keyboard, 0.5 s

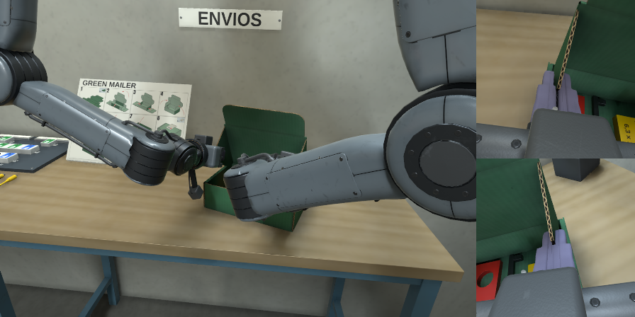R 150 303 654, 44 34 83, 88 3 -48, 2. L -43 301 749, 37 34 86, 92 -3 -38, 6. Base. Camera 435, 1 38 92, 100 -3 0

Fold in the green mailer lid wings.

R> a4 f20 s10 i10 q1 l6 x1 L> a6 f19 s10 i11 e1 l4 x6
